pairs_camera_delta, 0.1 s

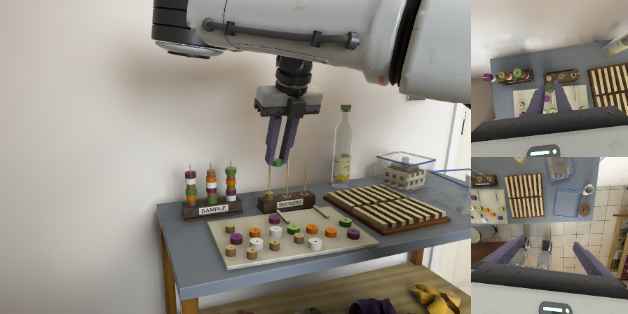R 521 -131 639, 1 96 26, 99 -4 13, 128. L 93 1 766, -10 82 56, 95 -8 30, 23. Base. Camera 343, -1 -96 -26

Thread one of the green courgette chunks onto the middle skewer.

R: position x=+0 y=+0 z=+0 rotation rx=+0.0 ry=+0.0 rz=+0.1 | L: position x=+21 y=-31 z=+19 rotation rx=+0.2 ry=+0.0 rz=+0.1 grip=-5
